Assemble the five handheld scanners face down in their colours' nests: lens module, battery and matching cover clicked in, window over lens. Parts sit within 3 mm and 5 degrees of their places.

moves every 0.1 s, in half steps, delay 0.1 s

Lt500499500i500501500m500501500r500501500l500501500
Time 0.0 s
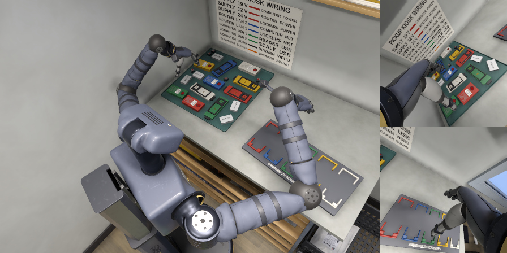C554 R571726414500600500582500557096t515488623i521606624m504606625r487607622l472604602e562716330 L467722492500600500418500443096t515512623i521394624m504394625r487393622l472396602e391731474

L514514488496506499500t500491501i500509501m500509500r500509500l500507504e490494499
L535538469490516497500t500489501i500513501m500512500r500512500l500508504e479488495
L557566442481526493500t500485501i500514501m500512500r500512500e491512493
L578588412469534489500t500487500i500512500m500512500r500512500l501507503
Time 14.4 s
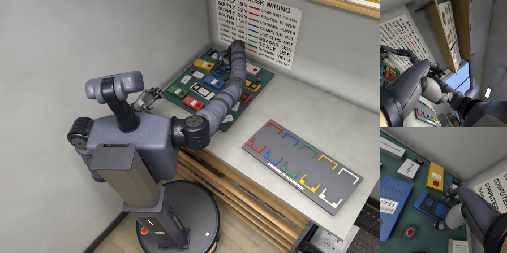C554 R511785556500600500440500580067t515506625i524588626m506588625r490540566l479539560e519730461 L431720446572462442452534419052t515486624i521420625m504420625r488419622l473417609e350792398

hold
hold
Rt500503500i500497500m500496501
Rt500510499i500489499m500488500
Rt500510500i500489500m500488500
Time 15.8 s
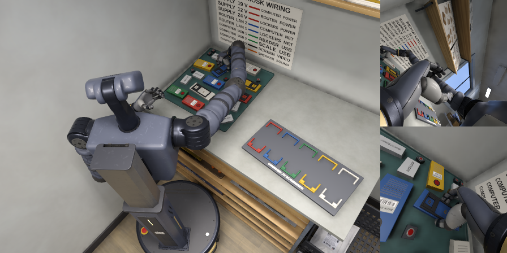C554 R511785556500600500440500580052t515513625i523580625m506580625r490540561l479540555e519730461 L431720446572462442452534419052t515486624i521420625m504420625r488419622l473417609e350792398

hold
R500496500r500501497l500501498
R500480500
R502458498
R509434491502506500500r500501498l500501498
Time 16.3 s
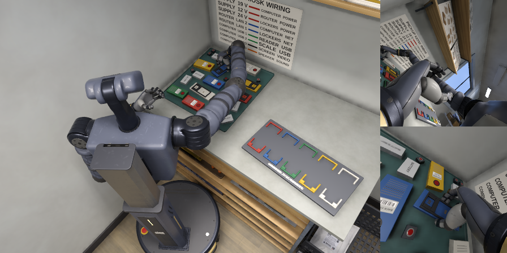C554 R511783556500600500440500580052t515513625i523580625m506580625r490541558l478541552e521728460 L431720446572462442452534419052t515486624i521420625m504420625r488419622l473417609e350792398

R523422481500516500500e555468468
R541432466500528500500e572472450
R558454452500538500500r499502499e581478431
R576478437500550500500
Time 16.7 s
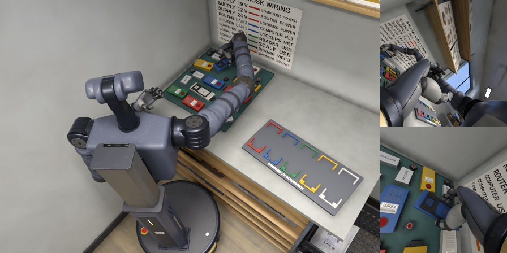C554 R518768551500600500454500589052t515513625i523580625m506580625r490542556l478542551e536723450 L431720446572462442452534419052t515486624i521420625m504420625r488419622l473417609e350792398

R586492428500558502500
R586500422500562502500
R584500422500562500500
R581498419498562500500
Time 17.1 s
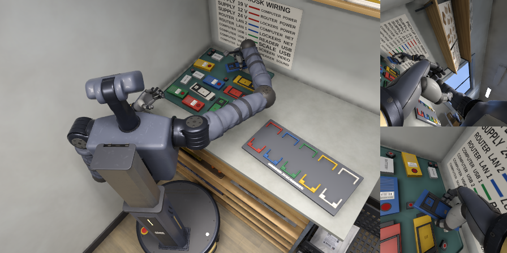C554 R534767537500600501490499599052t515513625i523580625m506580625r489543556l478542551e548721434 L431720446572462442452534419052t515486624i521420625m504420625r488419622l473417609e350792398

R579498415498562502500
R576498410500562502500
R572498408500562500500
R565500404498562500500
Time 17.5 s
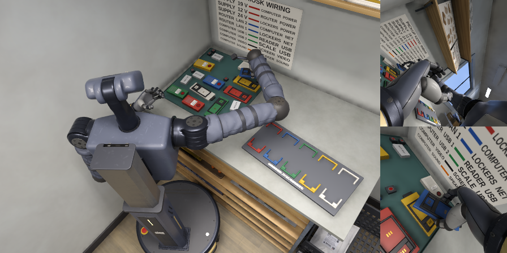C554 R551767518500600501536499593052t515513625i523580625m506580625r489543556l478542551e556718416 L431720446572462442452534419052t515486624i521420625m504420625r488419622l473417609e350792398

R557500401498562500500
R550500394498562502500
R544498391500562502500
R537498388498564500500
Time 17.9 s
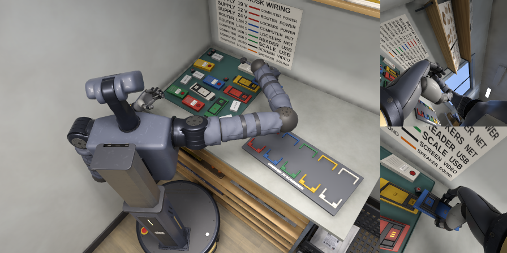C554 R564767496500600500574500567052t515513625i523580625m506580625r489543556l478542551e560714399 L431720446572462442452534419052t515486624i521420625m504420625r488419622l473417609e350792398

R529498387498564500500
R521500386498562502500
R513500385498562502500
R505500382498562502500e494486445
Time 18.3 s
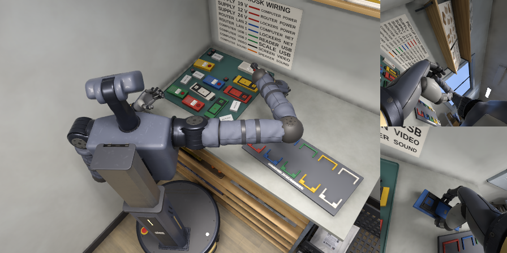C554 R571767469500600501598499520052t515513625i523580625m506580625r489543556l478542551e559708382 L431720446572462442452534419052t515486624i521420625m504420625r488419622l473417609e350792398

R501500383498562502500e490488444
R497500382498562502500
R493500382496562501500
R489502383498562502500
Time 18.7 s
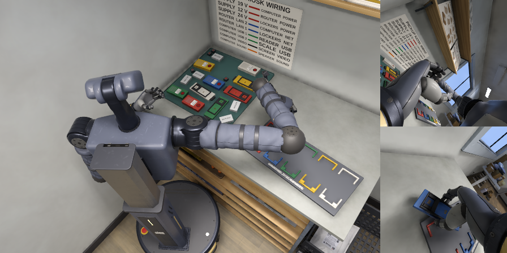C554 R572767446501600501598500479052t515513625i523580625m506580625r489543556l478542551e557705372 L431720446572462442452534419052t515486624i521420625m504420625r488419622l473417609e350791398

R488506387498562502500
R488514401498554502500
R490522420498544502500
R492524446498530502500
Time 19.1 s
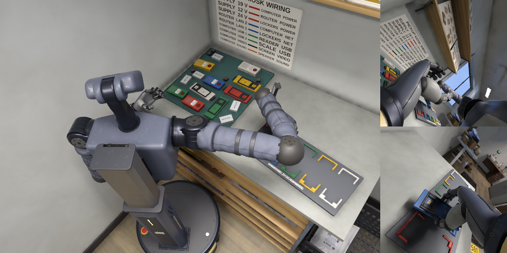C554 R569769420501600501577500436052t515513625i523580625m506580625r489543556l478542551e552700358 L431720446572462442452534419052t515486624i521420625m504420625r488419622l473417609e350791398

R495518469498516502500
R496510487500508502500
R499502496
hold
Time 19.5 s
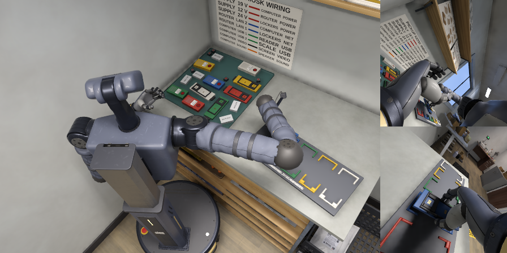C554 R568772414500600500569500428052t515513625i523580625m506580625r489543556l478542551e551699356 L431720446572462442452534419052t515486624i521420625m504420625r488419622l473417609e350791398

hold
R502516500498500500500
R504532501e507510509
R502534500
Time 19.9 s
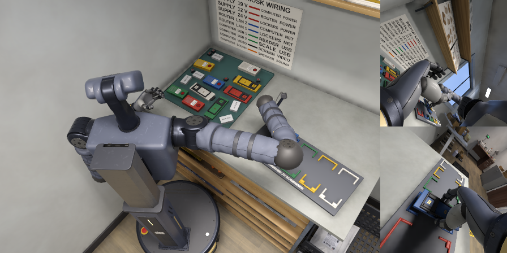C554 R569775414500600499569499428052t515513625i523580625m506580625r489543556l478542551e552700358 L431720446572462442452534419052t515486624i521420625m504420625r488419622l473417609e350792398

R500526500t501536491i499482497
R500518500500502500500
R498514500
R498514500
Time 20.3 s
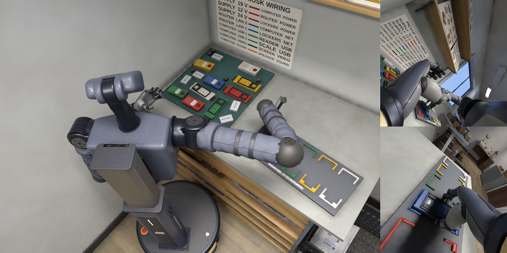C554 R569780414500600499569500427052t514513625i524580625m506580625r489543556l478542551e553701359 L431720446572462442452534419052t515486624i521420625m504420625r488419622l473417609e350792398

R500514500
R500508500
hold
hold
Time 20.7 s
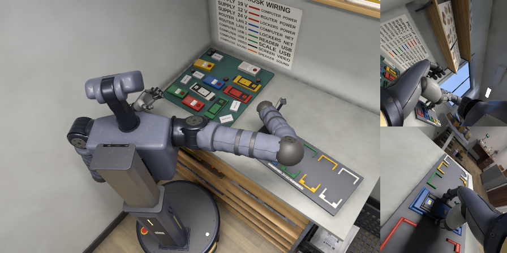C554 R569782414500600500568500427051t514513624i524580625m506580625r489543556l478542551e553701360 L431720446572462442452534419052t515486624i521420625m504420625r488419622l473417609e350792398

Rt502527495i499486498m499486497
R500500500t501509499i500495499m500495499
Rt500499500i500501500m500501500
Rt500498500i500502500m500502500
Rt500497500i500503500m500503500
R500498500t500497500i500504500m500504500
Rt501493500i500507500m500507500r500498504l500499504
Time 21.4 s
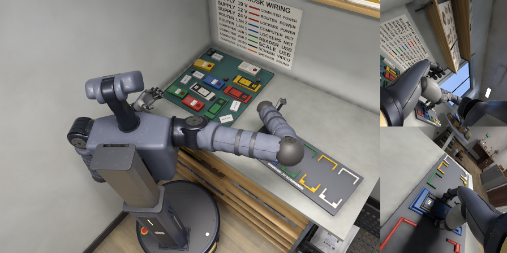C554 R569782414500600499568500427057t514510624i524582625m506583625r489543556l478542551e553701360 L431720446572462442452534419052t515486624i521420625m504420625r488419622l473417609e350792398

Rt501496500i500504500m500504500l500499503
Rt501498500m500501500r500498507l501498506
Rt500501500i500499500r500500504l501499503
R498496500r500500504l500500503
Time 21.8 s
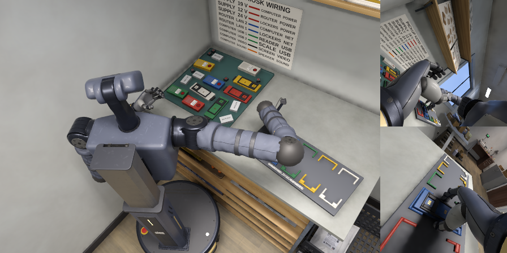C554 R569782414500600499568500427067t515505625i524587625m506588626r490541560l478540554e553701360 L431720446572462442452534419052t515486624i521420625m504420625r488419622l473417609e350792398

R498478500t500501500l500500502
R500456502500498500500t500499500i500501500m500501500r500500502
R499436510500494500500t500499500r500500502
R498430524500488500500l501500501
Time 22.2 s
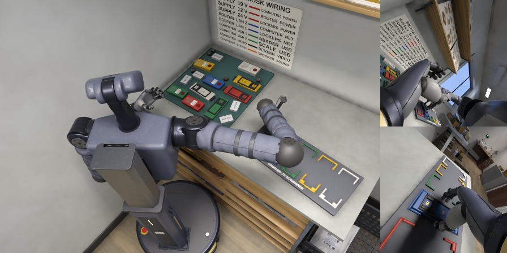C554 R569777414500600499569500428066t515506625i524587625m506587626r490541564l478540558e552700358 L431720446572462442452534419052t515486624i521420625m504420625r488419622l473417609e350792398

R497452548500478500500m500501500r500499501e508492517
R493478574500466500500l501500501
R490494598500456500500
R485500613500448500500
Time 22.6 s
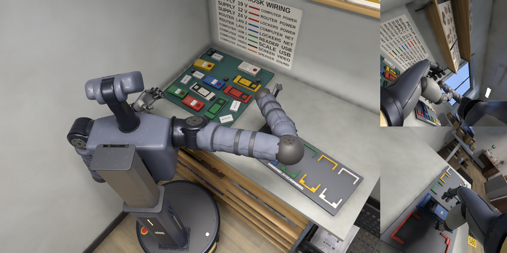C554 R568767424500600499580500440067t515505625i524588625m506588626r490540566l479540559e553700362 L431720446572462442452534419052t515486624i521420625m504420625r488419622l473417609e350792398

R478502618500442500500
R472500617502442500500
R465498616502442500500
R457500615502442500500
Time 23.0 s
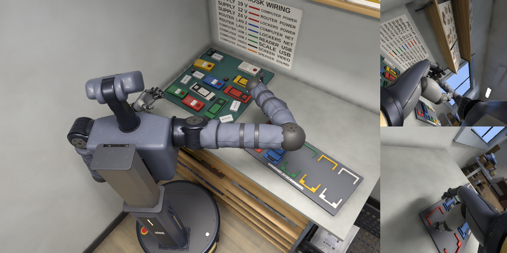C554 R563767452500600499598500483068t515505625i524588625m506588626r490540566l479539559e559708382 L431720446572462442452534419052t515486624i521420625m504420625r488419622l473417609e350792398

R447500611502442500500
R440500606502442498500
R430500601502442498500
R425500596502442500500e494522570
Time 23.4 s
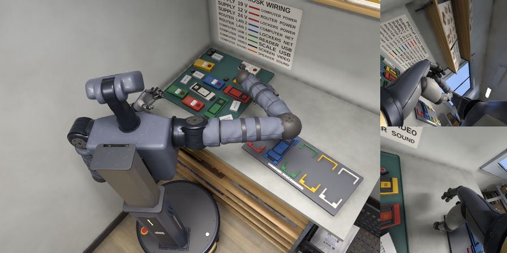C554 R553767473500600499598500521068t515505625i524588625m506588626r490540566l479539559e560713394 L431720446572462442452534419052t515486624i521420625m504420625r488419622l473417609e350792398

R420504591502442500500
R419510585502444500500
R425530572500452500500
R439544558502460500500
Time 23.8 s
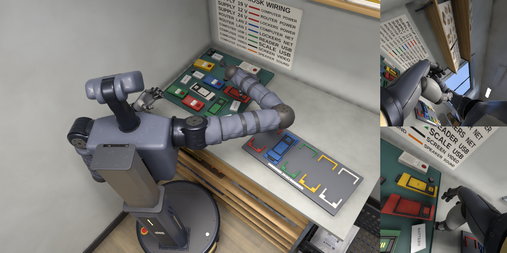C554 R534768496501600499577500564068t515505625i524588625m506588626r490540566l479539559e557720413 L431720446572462442452534419052t515486624i521420625m504420625r488419622l473417609e350792398

R458544536502472500500
R475536521502484502500
R489520508
R496508501500498500500
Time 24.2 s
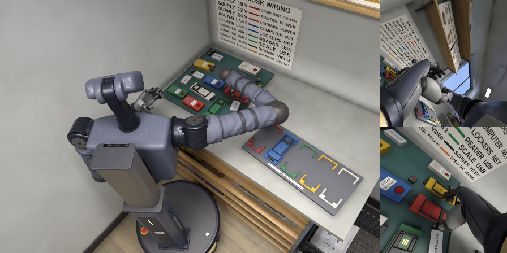C554 R526776503500600500565500576068t515505625i524588625m506588626r490540566l479539559e555723417 L431720446572462442452534419052t515486624i521420625m504420625r488419622l473417609e350792398

hold
hold
hold
hold
R502510500
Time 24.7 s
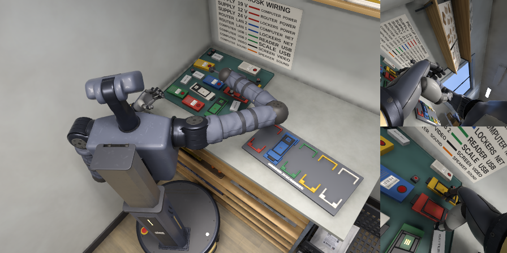C554 R525777503500600500564500577068t515505625i524588625m506588626r490540566l479539559e555723417 L431720446572462442452534419052t515486624i521420625m504420625r488419622l473417609e350792398

R504522501
R504528501
R502528500
R500524500
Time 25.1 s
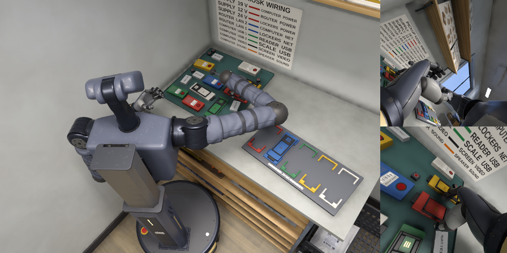C554 R526782503500600500564500577068t515505625i524588625m506588626r490540566l479539559e555725417 L431720446572462442452534419052t515486624i521420625m504420625r488419622l473417609e350792398

R498518500
R498510500
hold
hold
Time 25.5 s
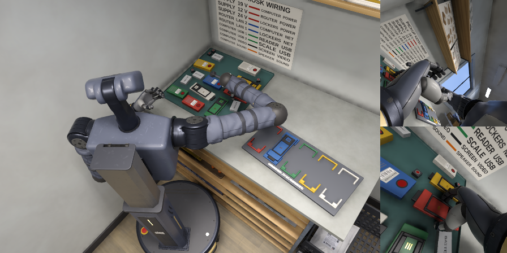C554 R526785503500600500564500577068t515505625i524588625m506588626r490540566l479539559e555726417 L431720446572462442452534419052t515486624i521420625m504420625r488419622l473417609e350792398

Rt500503500i500496500m500496500
Rt500511500i500488500m500488500
Rt500511500i500488500m500488500
Rt500511500i500490500m500489500
Rt500505500i499498500m500498499
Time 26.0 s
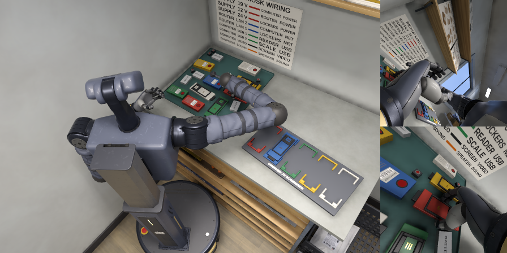C554 R526785503500600500564500577054t515511625i524580626m506580626r490540566l479539559e555726417 L431720446572462442452534419052t515486624i521420625m504420625r488419622l473417609e350792398

Rt501519498i499492499m500493498r500500498l500500498
Rt503532493i498486497m500487495r500500497
Rt503536492i498484497m500484495l501500497
Rt503536491i498481497m500482495r500500497
Rr500500497l501501498
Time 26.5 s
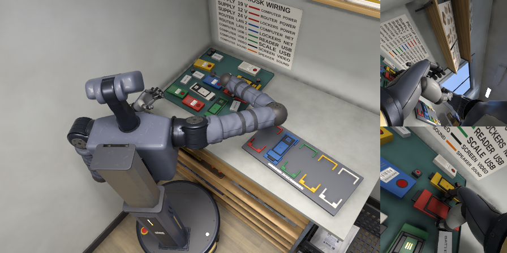C554 R526785503500600500564500577052t515513625i524580625m506580625r490540563l479540557e555726417 L431720446572462442452534419052t515486624i521420625m504420625r488419622l473417609e350792398

Rl500500498
Rr500500497l500500498
hold
R500496500r500501497l500501498
R500480500
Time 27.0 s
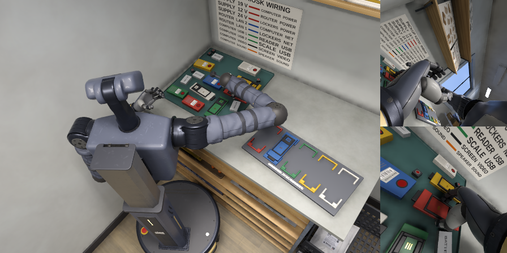C554 R526785503500600500564500577052t515513625i524580626m507580625r490540559l479540554e555726417 L431720446572462442452534419052t515486624i521420625m504420625r488419622l473417609e350792398

R502460498502498500500
R511440496502494500500r500501498l500501498
R524428489500490500500e512464473
R543432482500480500500
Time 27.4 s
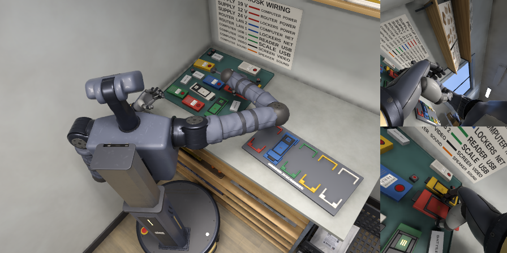C554 R527776502500600500562499579052t515513625i524580626m507580625r490541557l478541552e556723415 L431720446572462442452534419052t515486624i521420625m504420625r488419622l473417609e350792398

R562448475500470500500i499481496r500502499
R582474464498462502500
R596490454500454502500
R599498444500450500500
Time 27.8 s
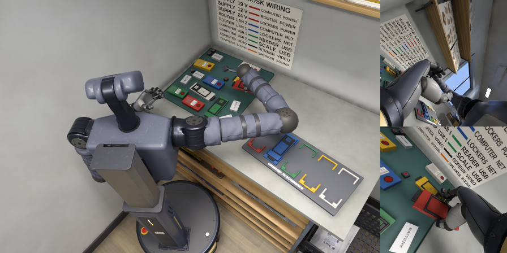C554 R542767496500600499541501591052t515512625i525579625m507579625r490543556l478542551e560715400 L431720446572462442452534419052t515486624i521420625m504420625r488419622l473417609e350792398

R597498435502450500500
R584498424502452500500
R570498413502452500500
R543500401500450500500e483476425
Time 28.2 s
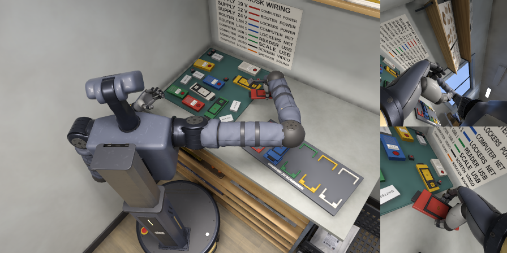C554 R562767481500600500505500600051t515512625i525579625m507579625r490543556l478542551e559707380 L431720446572462442452534419052t515486624i521420625m504420625r488419622l473417609e350792398

R518498391500450500500e478484420
R493498386500450500500e474494419
R472500387500448500500e471498425
R460502391498448500500
